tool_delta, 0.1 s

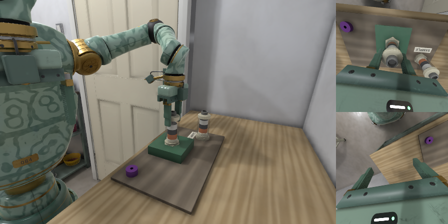R -223 118 258, 0 100 0, 64 0 77, 110. L 20 212 541, 0 100 0, 58 0 81, 47. Base. Camera 339, 1 32 95, 100 -2 0

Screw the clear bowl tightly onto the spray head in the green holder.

R500500500 L501501502500501557491 B500500500
